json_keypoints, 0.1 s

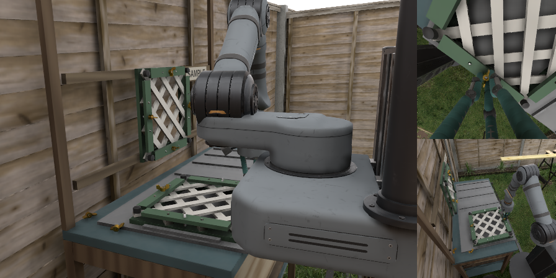R 230 -361 68, 0 1 -100, 98 -19 -1, 17. Base. Camera 27 612 476, 32 -92 -22, -94 -33 -1
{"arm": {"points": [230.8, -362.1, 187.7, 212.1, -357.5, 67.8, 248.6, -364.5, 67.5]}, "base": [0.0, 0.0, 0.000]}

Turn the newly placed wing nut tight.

{"arm": {"points": [231.6, -360.2, 188.7, 223.4, -355.5, 68.7, 239.7, -367.1, 68.7]}, "base": [0.0, -0.1, 0.000]}
